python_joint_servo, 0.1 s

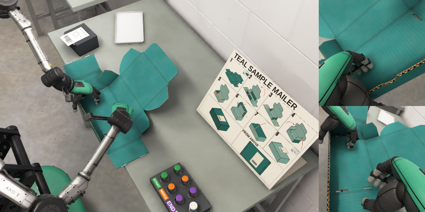R joints 29 42 -31 99 77 -68 -27, 463 -141 906, -11 15 -98, 55 83 7, 31, tips 15 24 125, 21 70 125, 4 70 125, -12 70 122, -27 73 109. L joints 90 30 -121 113 39 -65 105, 413 48 841, -10 -1 -99, -99 -2 10, 79, tips 15 0 125, 21 -93 125, 4 -93 124, -13 -94 121, -27 -95 107. Torso joints 316. Base. Camera 244 -849 1947, 30 53 -79, 86 -51 -1
right.servo_j([0.514, 0.741, -0.537, 1.736, 1.340, -1.190, -0.471])
right.gripper.move(0.031)
right.move_thumb(0.015, 0.024, 0.125)
right.move_index(0.021, 0.070, 0.125)
right.move_middle(0.004, 0.070, 0.125)
right.move_ring(-0.012, 0.070, 0.122)
right.move_little(-0.027, 0.073, 0.109)
left.servo_j([1.568, 0.530, -2.104, 1.965, 0.677, -1.130, 1.826])
left.gripper.move(0.079)
left.move_thumb(0.015, 0.000, 0.125)
left.move_index(0.021, -0.093, 0.125)
left.move_middle(0.004, -0.093, 0.124)
left.move_ring(-0.013, -0.094, 0.121)
left.move_little(-0.027, -0.095, 0.107)
torso.move(0.316)
base.move(0.000, 0.000, 0.000)

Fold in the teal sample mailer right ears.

right.servo_j([0.461, 0.787, -0.477, 1.759, 1.347, -1.151, -0.348])
right.move_thumb(0.015, 0.023, 0.124)
right.move_index(0.021, 0.071, 0.125)
right.move_middle(0.004, 0.069, 0.125)
right.move_little(-0.027, 0.072, 0.109)
left.servo_j([1.552, 0.518, -2.109, 1.914, 0.728, -1.088, 1.780])
left.gripper.move(0.088)
left.move_thumb(0.015, -0.001, 0.125)
left.move_index(0.024, -0.101, 0.124)
left.move_middle(0.004, -0.105, 0.125)
left.move_little(-0.028, -0.094, 0.107)
